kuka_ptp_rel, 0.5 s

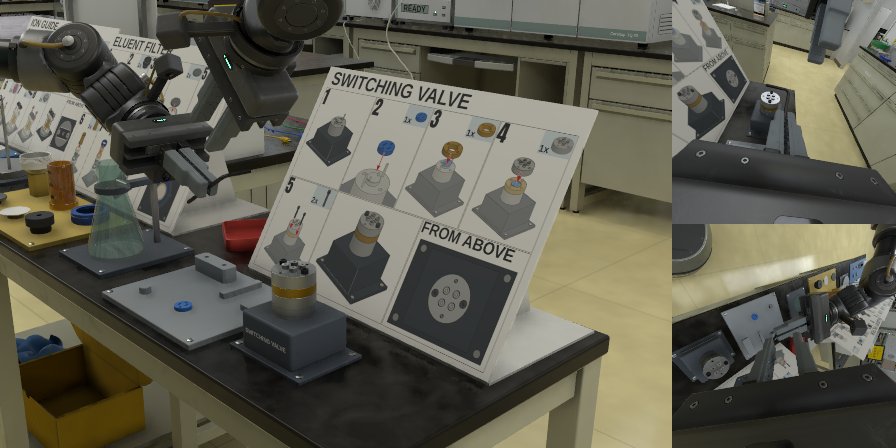R joints 90 24 -104 93 -34 19 159, 535 10 248, -9 70 -70, -9 70 71, 26. L joints 42 34 -53 86 -45 18 -142, 552 73 169, 13 -94 -32, -99 -14 1, 3. Torso joints 835. Base. Camera 194 -764 423, 51 80 -32, 84 -54 0

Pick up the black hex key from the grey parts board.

R: PTP_REL {A1 -0.03, A2 -0.02, A3 -0.01, A4 -0.09, A5 0.01, A6 0.04, A7 -0.05}
L: PTP_REL {A1 -5.33, A2 0.04, A3 3.83, A4 2.51, A5 5.08, A6 7.36, A7 -0.76}
L: GRIP(0.0)
